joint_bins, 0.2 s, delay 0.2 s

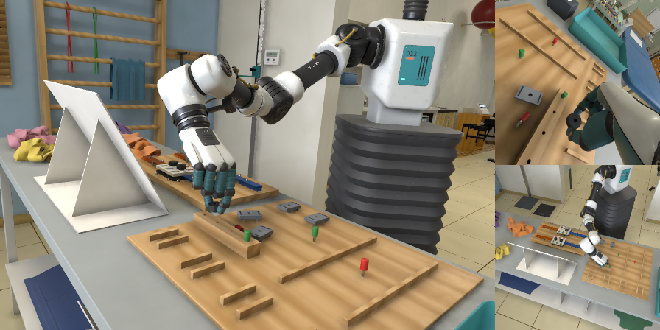R joints 43 44 59 65 -87 -59, 531 -513 86, 0 0 -100, 76 65 0, 10, tips 15 30 124, 16 65 125, 6 44 64, -10 41 57, -21 40 52. Torso joints 332. Base. Camera 1149 -458 315, -97 0 -24, -2 100 7

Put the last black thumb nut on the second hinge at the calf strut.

128 128 128 128 128 128 0 128 128 128 128 128 128 128 128 128 127 129 127 128 128 128 128 128 128 128
